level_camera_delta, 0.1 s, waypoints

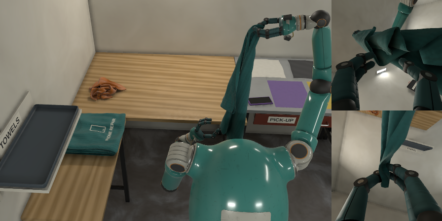R 375 581 1241, -95 26 18, -9 33 -94, 0, tips 0 -6 146, 12 3 146, -12 6 147. L 255 1151 1284, 69 -70 -18, 68 71 -18, 54, tips 0 36 146, 12 -35 147, -12 -35 147. Base. Camera 2074, 0 63 78, 100 0 0

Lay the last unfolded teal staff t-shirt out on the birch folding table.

R500500500500500500500t500527484i500481489m500478488 L512489498500500500491t500496500i500503500m500502500 B500500500
